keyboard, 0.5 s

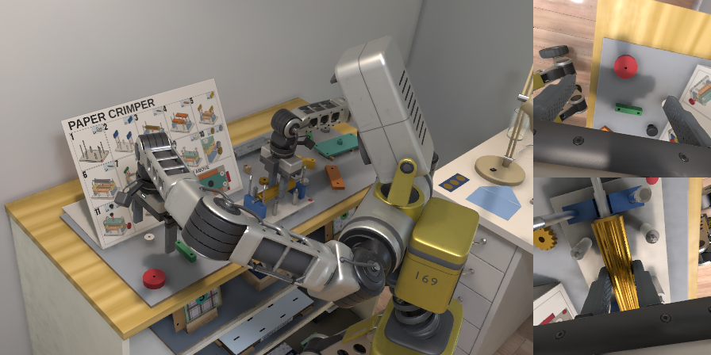R 127 954 1343, 0 100 0, 69 0 -72, 27. L -153 848 1003, 0 100 0, -67 0 74, 110. Base. Camera 1016, 6 56 82, 99 -10 0

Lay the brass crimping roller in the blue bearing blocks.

R> f2 z15
